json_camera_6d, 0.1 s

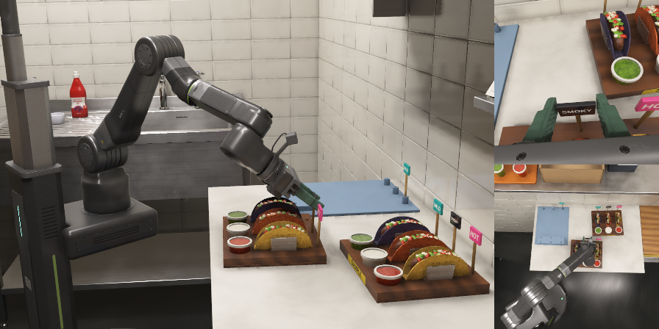R 161 87 1392, 79 58 21, 5 28 -96, 46. Base. Camera 561, -2 -96 -27
{"arm": {"position": [0.161, 0.087, 1.392], "rotation": [0.614, -0.767, -0.186, 0.053, 0.276, -0.960], "gripper": 0.046}, "base": [0.000, 0.000, 0.000]}

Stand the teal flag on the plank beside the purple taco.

{"arm": {"position": [0.161, 0.087, 1.392], "rotation": [0.614, -0.767, -0.185, 0.053, 0.275, -0.960], "gripper": 0.054}, "base": [0.000, 0.000, 0.000]}
